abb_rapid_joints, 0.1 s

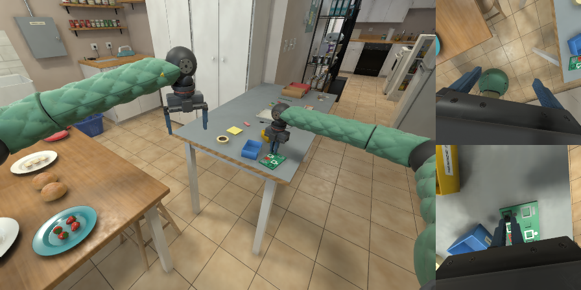R joints 71 64 -76 89 81 -86 88, 809 -539 33, 0 0 -100, -89 -45 0, 11. L joints 90 18 -76 98 -88 104 -99, 722 -102 279, 0 0 -100, 0 -100 0, 110. Torso joints 613. Camera 149 -32 590, 79 -25 -56, -30 -95 0
T_ROB_R: MoveAbsJ [71.2,63.7,-75.9,89.4,81.3,-86.5,88.3], vmax, fine, tool0;
T_ROB_R: g_MoveTo 11.1;
T_ROB_L: MoveAbsJ [90.3,17.9,-76.0,98.4,-88.1,103.7,-99.4], vmax, fine, tool0;
T_ROB_L: g_MoveTo 110.0;
Set_torso [612.5];

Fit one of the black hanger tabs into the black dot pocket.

T_ROB_R: MoveAbsJ [70.8,63.7,-75.9,89.3,81.3,-86.1,88.2], vmax, fine, tool0;
T_ROB_R: g_MoveTo 8.5;
T_ROB_L: MoveAbsJ [90.3,18.0,-76.0,98.5,-88.0,103.7,-99.3], vmax, fine, tool0;
